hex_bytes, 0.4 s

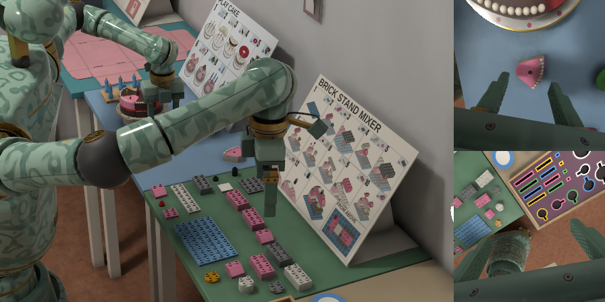R 74 742 1106, 0 100 0, 6 0 -100, 110. L -169 1014 1857, -1 100 0, 96 1 26, 56. Base. Camera 1081, 0 51 86, 100 -1 0

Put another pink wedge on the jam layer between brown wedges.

8008008008008008000008018058327FC80080B7DB800800800
